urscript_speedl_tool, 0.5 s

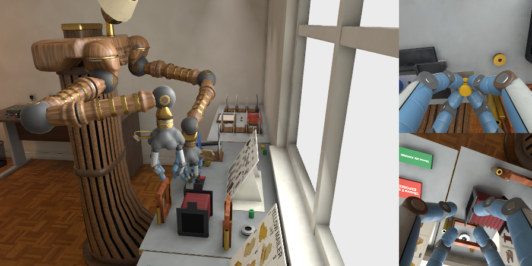R -127 515 999, 0 100 0, 58 0 81, 44, tips 0 -32 179, 32 0 179, 0 32 179, -32 0 179. L -64 721 1329, -3 100 6, 50 7 -86, 15, tips 0 18 178, 18 0 178, 0 -17 178, -17 0 178. Base. Camera 835, -1 34 94, 100 2 0

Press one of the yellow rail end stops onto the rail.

speedl(in_tool([0.000, 0.000, 0.000, 0.00, 0.00, 0.00]), a=5) # right
rq_move(197) # right
set_thumb([0.000, 0.000, 0.000]) # right
set_index([0.000, 0.000, 0.000]) # right
set_middle([0.000, 0.000, 0.000]) # right
set_ring([0.000, 0.000, 0.000]) # right
speedl(in_tool([0.001, 0.002, 0.016, 0.00, 0.00, 0.00]), a=5) # left
rq_move(254) # left
set_thumb([0.000, 0.000, 0.000]) # left
set_index([0.000, 0.000, 0.000]) # left
set_middle([0.000, 0.000, 0.000]) # left
set_ring([-0.002, 0.002, 0.000]) # left
set_base([0.000, 0.000, 0.000])
